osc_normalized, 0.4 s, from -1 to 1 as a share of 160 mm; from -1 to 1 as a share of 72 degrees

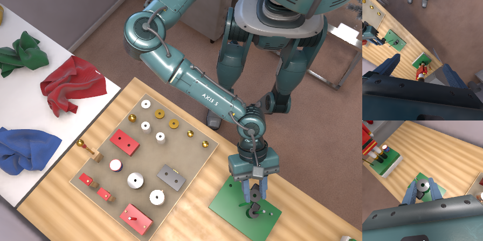R 596 -90 1008, 67 22 -71, 31 -95 0, 31. L 513 205 1315, 0 0 -100, 0 100 0, 110. Base. Camera 685 -266 1767, -34 -4 -94, -10 99 0

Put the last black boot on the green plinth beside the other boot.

[0.057, 0.017, -0.065, 0.000, 0.000, 0.000, 0.62, 0.000, 0.000, 0.000, 0.000, 0.000, 0.000, -1.00, 0.000, 0.000, 0.000]
